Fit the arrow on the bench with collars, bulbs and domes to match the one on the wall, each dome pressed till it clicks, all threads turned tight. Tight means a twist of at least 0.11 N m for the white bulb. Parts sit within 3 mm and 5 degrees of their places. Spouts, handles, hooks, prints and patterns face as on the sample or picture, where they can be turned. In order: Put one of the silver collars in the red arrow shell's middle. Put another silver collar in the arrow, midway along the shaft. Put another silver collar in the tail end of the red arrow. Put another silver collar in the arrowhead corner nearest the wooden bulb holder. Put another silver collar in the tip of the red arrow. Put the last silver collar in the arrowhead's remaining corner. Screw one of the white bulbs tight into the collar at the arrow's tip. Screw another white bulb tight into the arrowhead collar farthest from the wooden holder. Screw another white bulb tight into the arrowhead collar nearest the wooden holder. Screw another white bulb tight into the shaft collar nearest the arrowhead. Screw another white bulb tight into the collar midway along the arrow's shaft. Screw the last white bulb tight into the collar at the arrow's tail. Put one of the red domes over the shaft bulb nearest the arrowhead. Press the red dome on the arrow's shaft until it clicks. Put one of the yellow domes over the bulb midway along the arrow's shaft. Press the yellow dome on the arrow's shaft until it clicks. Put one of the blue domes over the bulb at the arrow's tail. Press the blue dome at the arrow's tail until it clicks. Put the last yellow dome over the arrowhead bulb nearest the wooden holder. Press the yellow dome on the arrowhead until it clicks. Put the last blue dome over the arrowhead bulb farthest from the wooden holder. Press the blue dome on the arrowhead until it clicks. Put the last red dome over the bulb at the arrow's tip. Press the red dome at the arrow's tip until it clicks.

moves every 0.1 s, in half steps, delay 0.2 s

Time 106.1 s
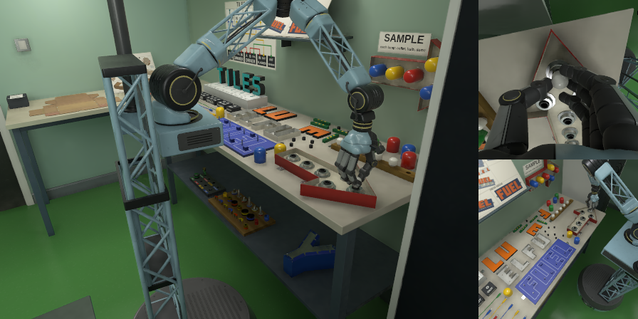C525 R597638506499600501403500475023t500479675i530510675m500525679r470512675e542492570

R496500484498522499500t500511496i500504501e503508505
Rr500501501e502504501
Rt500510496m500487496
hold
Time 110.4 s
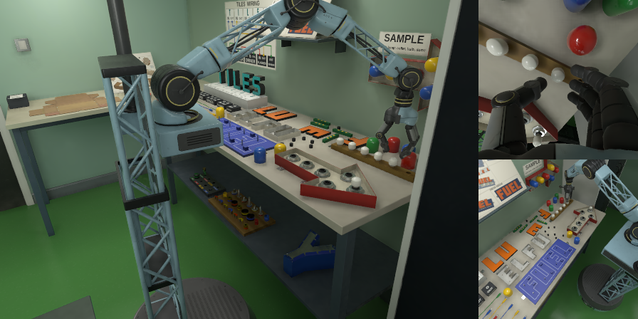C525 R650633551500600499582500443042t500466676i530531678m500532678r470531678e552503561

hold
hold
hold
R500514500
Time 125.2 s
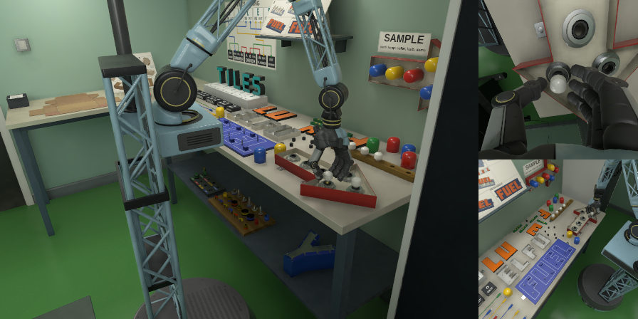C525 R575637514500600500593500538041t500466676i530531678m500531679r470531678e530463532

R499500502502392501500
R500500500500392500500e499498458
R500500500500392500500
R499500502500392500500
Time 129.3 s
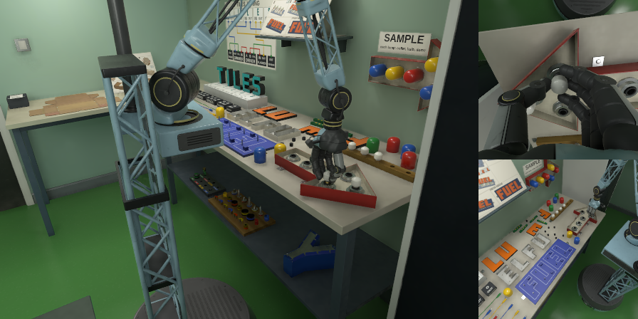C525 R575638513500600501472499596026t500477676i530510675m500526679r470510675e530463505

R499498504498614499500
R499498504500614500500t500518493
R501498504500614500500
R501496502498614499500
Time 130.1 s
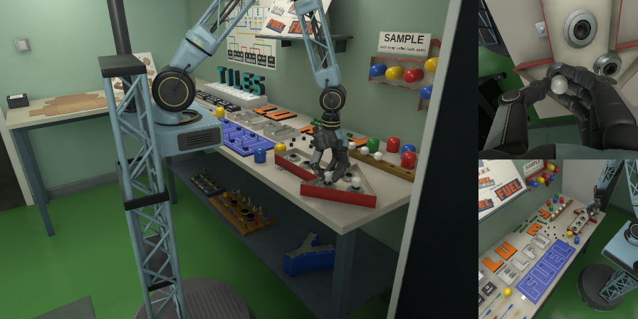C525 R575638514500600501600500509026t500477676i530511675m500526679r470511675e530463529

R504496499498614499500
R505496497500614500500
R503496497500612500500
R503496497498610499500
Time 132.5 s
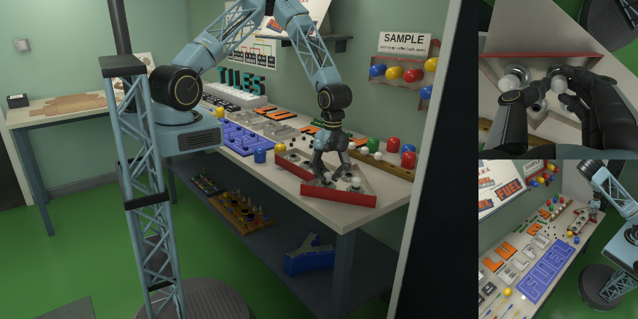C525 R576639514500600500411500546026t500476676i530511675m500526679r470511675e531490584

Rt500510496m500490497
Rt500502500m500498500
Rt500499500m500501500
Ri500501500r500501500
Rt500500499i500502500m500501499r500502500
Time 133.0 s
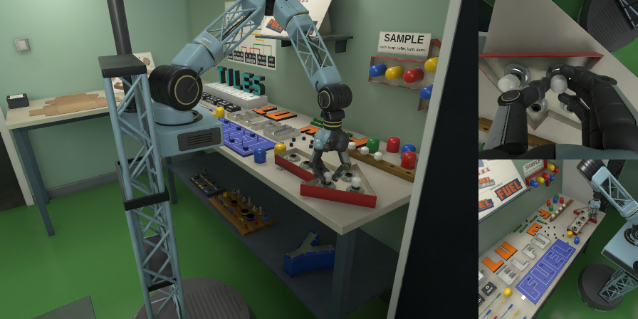C525 R575638514500600500411500546029t500474677i530511675m500526680r470511675e531490584

Rm500502500
Rt500497499i500505500m500505500r500505500
Rt500493499i500513502m500506500r500513502
Rt500491499i500515502m500505499r500515502
Rt500495500i500513503m500502499r500513503
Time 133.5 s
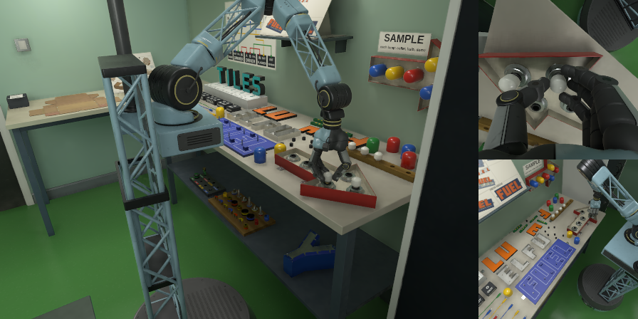C525 R575638514500600500411500546033t500472676i530513675m500528679r470513675e530489584

Rt500499500m500499499
Ri500504501r500504501
Ri500502500r500502500
Ri500502500
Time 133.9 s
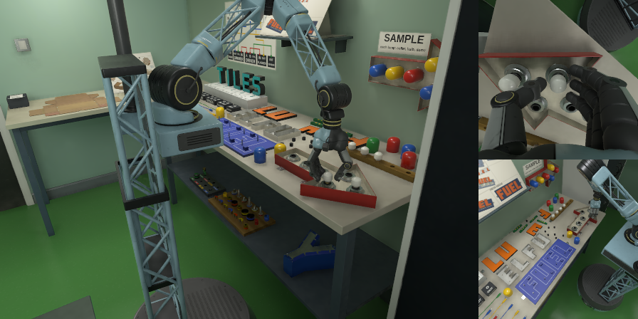C525 R575638514500600500411500546043t500466676i530528678m500532678r470529678e530489584

R500498500500494500500r500501500
R500498500500480500500
R500500500500460500500
R500500500500436500500
R500500500500420500500e499476473
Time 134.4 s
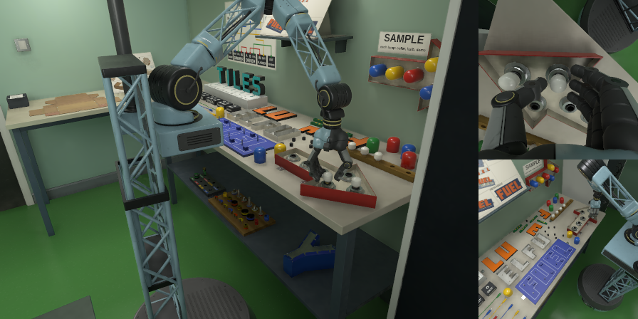C525 R575638514500600500407500537042t500467676i530531678m500531678r470530678e530488583

R500500500500414500500
R500500500500410500500
R500498500500410500500e501472465
R499498498500410500500
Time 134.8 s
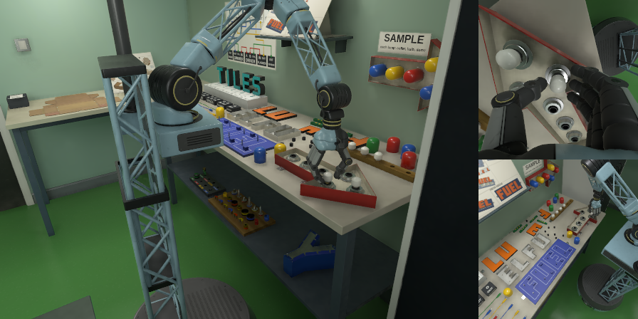C525 R575638514500600500401500488042t500467676i530531678m500531678r470531678e530484578

R500500500500408500500
R500500500500408500500
R500500500499406502500e499476458
R499498502499404502500
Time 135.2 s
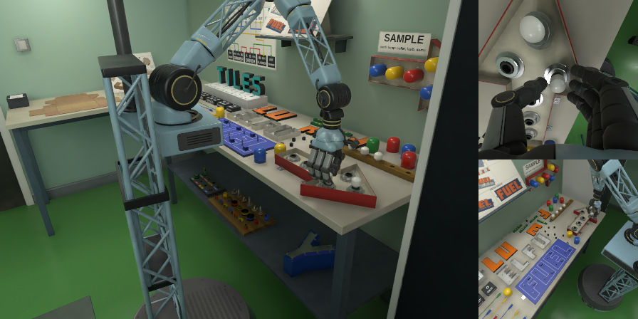C525 R575638514500600500430500429042t500467676i530531678m500531678r470531678e531478569

R500500500502402501500e501476452
R501498498502402501500
R499500498500402500500
R499500502500400500500
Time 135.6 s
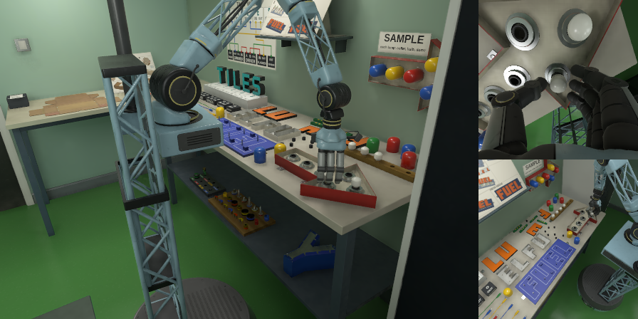C525 R575638514500600500502500400042t500467676i530531678m500531678r470531678e531472557

R498500501500398500500
R500498500502398501500
R500500500501396502500
R501500498499392502500
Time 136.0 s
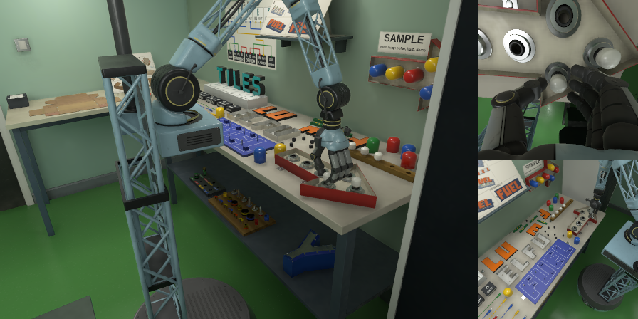C525 R575638514500600500562500421042t500467676i530531678m500531678r470531678e530468548

R500500500500390500500
R500498500500392500500
R500498500502392501500e499490452
R500500500502392501500
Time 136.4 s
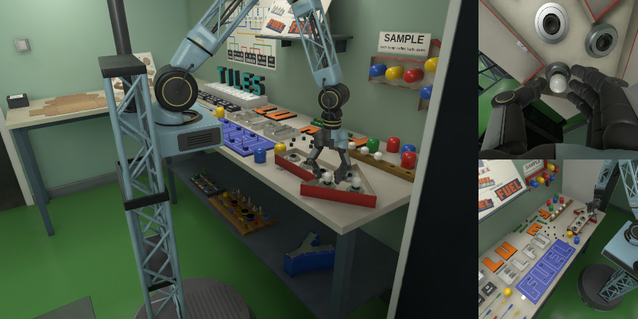C525 R575638514500600500600500499042t500467676i530531678m500531678r470531678e530464533

R500502500500392500500
R500500500500392500500
R500500500500392500500
R500500500500392500500
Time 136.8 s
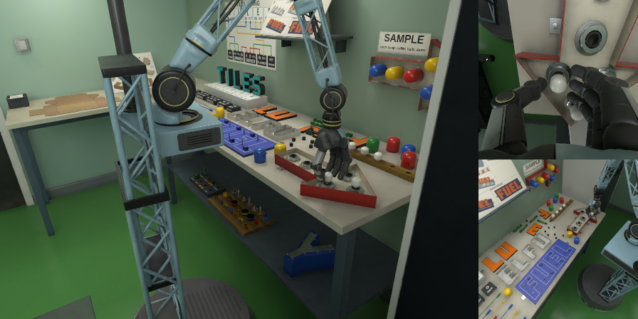C525 R575638514500600500577500563042t500467676i530531678m500531678r470531678e530463526

R500500500500392500500
R500498500500392500500
R498500499500392500500
R498500499501392502500e498504454
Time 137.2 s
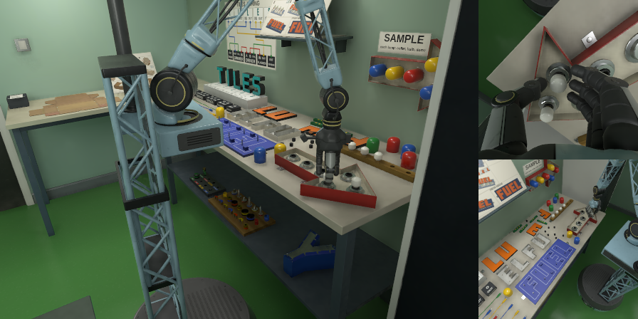C525 R575638514500600500508500600042t500467676i530531678m500531678r470531678e530462515

R500500500501392502500
R501500502500392500500
R500500500501392498500
R498500499500392500500
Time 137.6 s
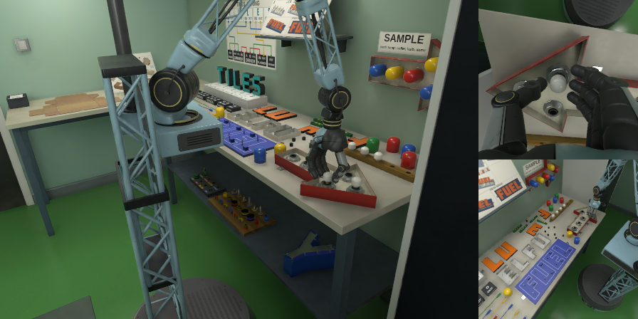C525 R575638514500600500427500568042t500467676i530531678m500531678r470531678e529463503

R500500500500392500500
R500500500502400501500
R500500500502426501500e496512445
R500500500500456500500e497512458
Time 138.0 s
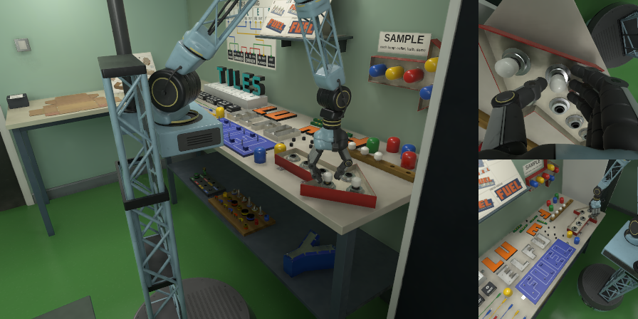C525 R575638514500600499400500504042t500467676i530531678m500531678r470531678e529465494

R499500502500482500500
hold
hold
R500500500
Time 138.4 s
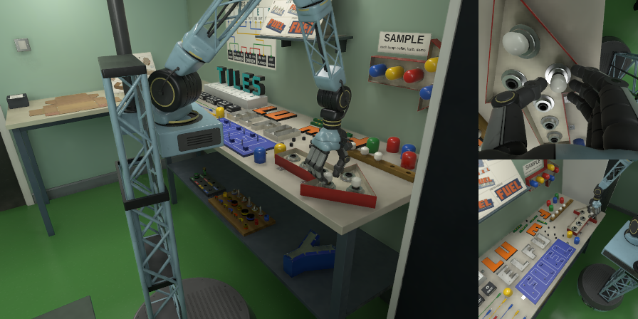C525 R575638514500600500406500466042t500467676i530531678m500531678r470531678e528467485

Rt500502500i500498500m500498500r500498500
Rt500506500i500494500m500494500r500494500
Rt500509500i500491500m500491500r500491500
Rt500511500i500489500m500489500r500490500
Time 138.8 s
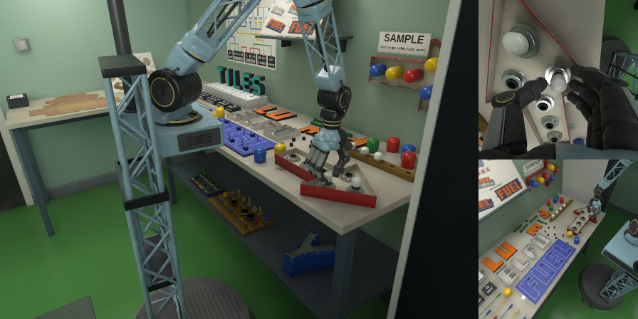C525 R575638514500600500406500467040t500467676i530530678m500530678r470530678e528467485

Rt500504499i500498499m500498499r500498499
Rt500510496i500497498m500495498r500496498
Rt500518492i500494497m500490496r500493497
Rt500521491i500491497m500488496r500491497
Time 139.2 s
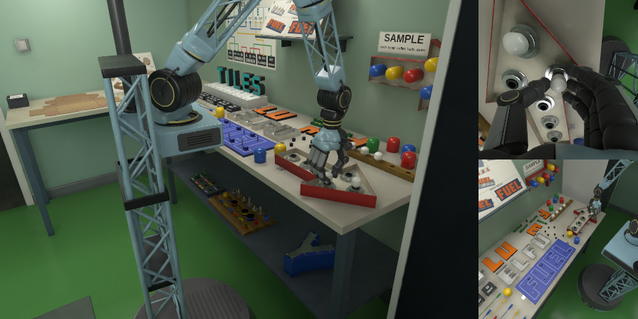C525 R575638514500600500406500467028t500474676i530522677m500525678r470521677e528467485

R498498499500504500500t500521492i500491498m500486496r500492498
R496498499500518500500m500484496r500495499
R496498499500540500500t500520492m500483495r500497499
R496498499500574500500t500521492i500498500r500498500
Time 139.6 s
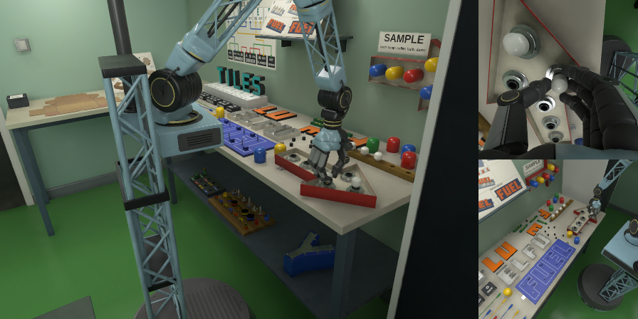C525 R576638514500600500405500469025t500477675i530513674m500526678r470513674e528467485

R496498499500600500500m500482495r500498500
R496498501500612500500
R494498500498614499500
R494498500498614499500
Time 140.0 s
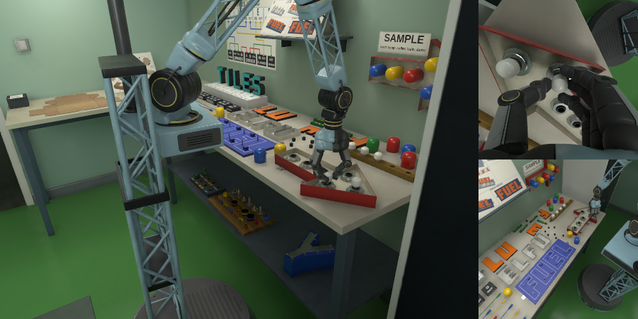C525 R576638514500600500407499535025t500477675i530510674m500526678r470510674e529465494

R495498503498614499500
R495498503500614500500
R497498503500614500500e503494559
R497498503500614500500
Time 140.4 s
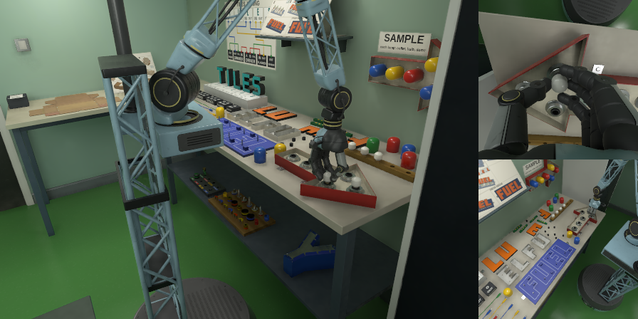C525 R575638513500600500463500593025t500477675i530510674m500526678r470510674e529463505

R499498504498614499500i500498500m500480494r500499500
R499498504498614499500
R501498504498614499500
R501498504500612500500
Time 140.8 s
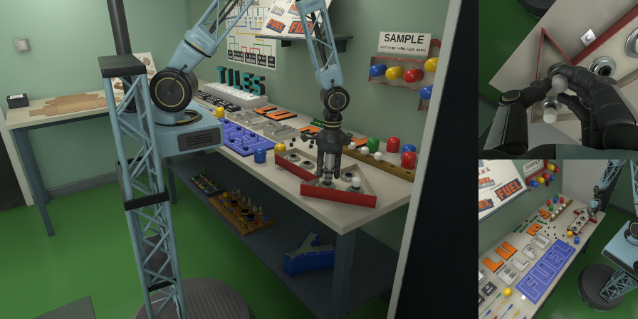C525 R575638513500600500534500594025t500478675i530510674m500526679r470509674e530463513

R501496502500612500500t500519492i500501500m500482494r500501500
R503496503500614500500t500518493i500502500
R503496503498614501500m500482495
R504496501498614501500e501510571
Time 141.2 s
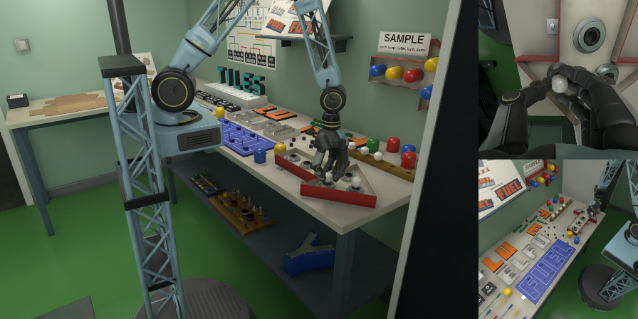C525 R575638514500600501592500540025t500478675i530509674m500526679r470509674e530463523

R504496501498614499500
R504496499499614498500
R504496499500614500500
R503496497500612500500e500518568
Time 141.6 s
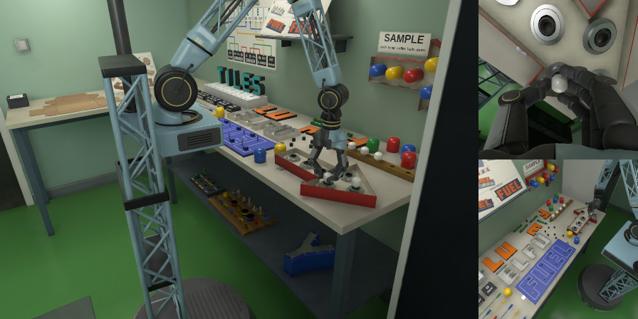C525 R575638514500600500591500459025t500477675i530510674m500526679r470510674e531465536

R503496497500610500500
R508496500498608499500t500518493
R510496501498606499500t500517494r500501501
R515496500499604498500t500517493i500502501m500487496
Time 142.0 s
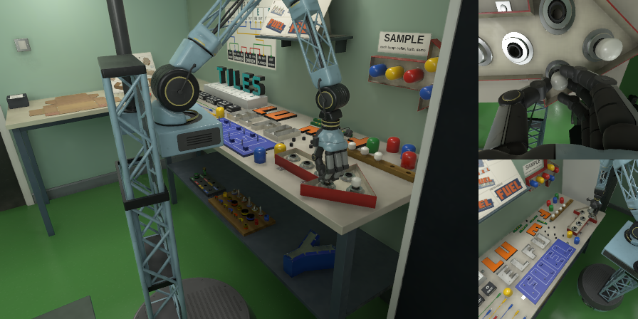C525 R573638514499600501535501406023t500478675i530510674m500524679r470510674e531468548

R512496495499604498500t500516494i500503502r500502501
R513496491499602498500t500514494i500505502m500487496
R511498491499600498500t500513495m500488496r500502500
R509498488499600498500t500511496i500507503r500502501e503532551
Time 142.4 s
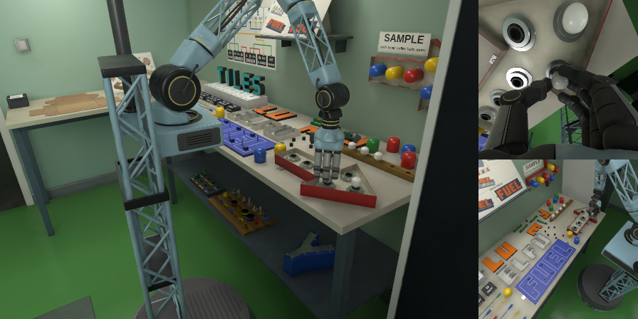C525 R574638515499600500464500407023t500479675i530508674m500525679r470511675e530473560

R508498488499598498500i500506502m500489497r500502501e503534551
R504500485498596499500i500505502m500488497
R502500484498588499500
R503500482498578499500m500489497
